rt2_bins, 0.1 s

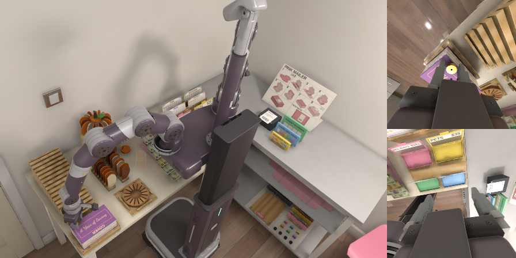R 206 -421 371, 0 0 -100, 1 -100 0, 94. L 129 617 112, 0 0 -100, 64 -77 0, 33. Base. Camera -582 822 1434, 44 -55 -71, -68 -72 13

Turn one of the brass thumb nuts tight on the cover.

0 128 128 128 128 128 128 0 128 128 128 128 128 165 166 128 128 128
